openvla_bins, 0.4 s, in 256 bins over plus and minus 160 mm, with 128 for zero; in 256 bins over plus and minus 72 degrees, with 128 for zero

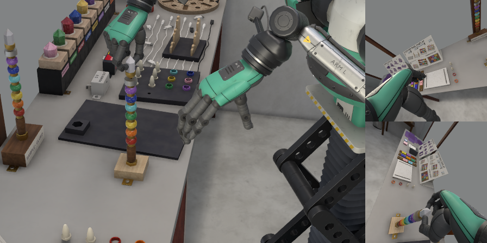R -124 -123 1370, -4 83 55, -59 43 -69, 6, tips 18 31 107, 18 61 108, 7 43 65, -10 41 57, -21 39 52. L 59 9 1043, -3 84 55, 97 -10 21, 96, tips 15 12 123, 21 -106 124, 4 -106 125, -13 -107 122, -28 -104 102. Base. Camera 1751, 4 -84 -55

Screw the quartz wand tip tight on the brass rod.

129 128 129 125 189 168 0 128 128 128 128 128 128 128 129 127 127 129 128 128 129 127 128 128 128 128 128 128 255 128 128 128 128 128 128 128 128 128 128 128 128 128 128 128 128 128 128
